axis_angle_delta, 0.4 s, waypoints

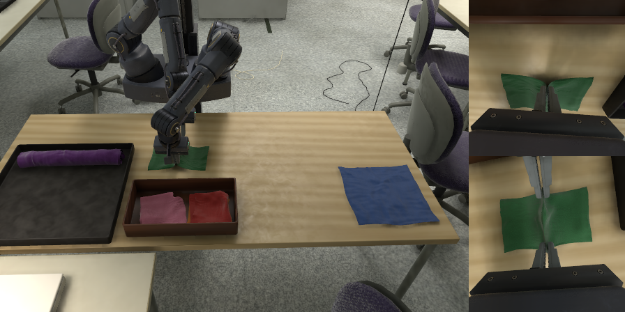R 424 35 44, 29 -2 -96, -7 -100 0, 5. L 537 26 42, -30 2 -95, -8 -100 0, 4. Base. Camera 1500 194 927, -74 3 -67, 3 100 1

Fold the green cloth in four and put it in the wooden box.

right position: 0.0 0.0 0.6; rotation: -0.76 0.13 0.64 0.2; gripper: 0.7
left position: 0.0 0.0 0.6; rotation: -0.11 0.07 0.99 0.9; gripper: 0.6
base: 0.0 0.0 0.0
